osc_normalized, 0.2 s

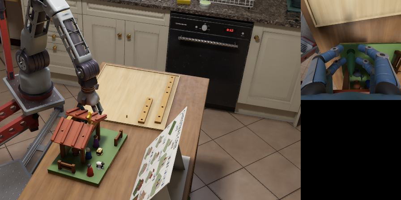R 381 -424 70, 0 0 -100, 62 -78 0, 33, tips 18 -25 147, 18 25 147, -18 20 145, -18 -20 146. Base. Camera -266 -1791 1253, 47 66 -58, 83 -55 5

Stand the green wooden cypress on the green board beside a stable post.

[0.000, 0.000, 0.009, 0.000, 0.000, 0.000, 0.40, 0.000, -0.021, 0.000, 0.000, 0.020, 0.000, 0.000, 0.022, 0.002, 0.000, -0.022, 0.002, 0.000, 0.000, 0.000]
